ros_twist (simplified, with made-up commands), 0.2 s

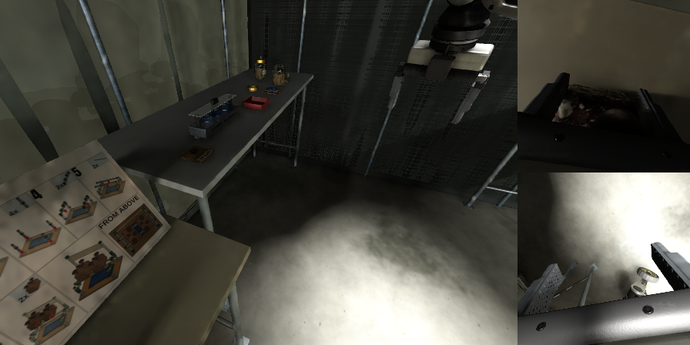R 481 -463 351, 11 -16 -98, -82 -57 0, 110. L 364 687 92, 25 30 -92, 77 -64 0, 80. Base. Camera 125 -20 518, 78 -19 -60, -23 -97 0

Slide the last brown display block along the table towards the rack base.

right_twist: {linear: {x: 0.000, y: 0.000, z: 0.000}, angular: {x: 0.00, y: 0.00, z: 0.00}}
right_gripper: {position: 0.109}
left_twist: {linear: {x: -0.063, y: -0.087, z: -0.002}, angular: {x: -0.11, y: 0.09, z: 0.00}}
left_gripper: {position: 0.080}
cmd_vel: {linear: {x: 0.000, y: 0.000}, angular: {z: 0.00}}
